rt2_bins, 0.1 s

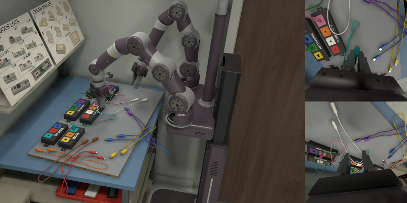R 360 -150 174, 27 21 -94, -63 78 0, 36. L 482 76 154, -6 -9 -99, -82 57 -1, 15. Base. Camera -19 1512 1074, 14 -85 -51, -98 -19 6

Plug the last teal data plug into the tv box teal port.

0 127 121 130 126 131 114 158 138 137 129 134 124 115 228 128 128 128
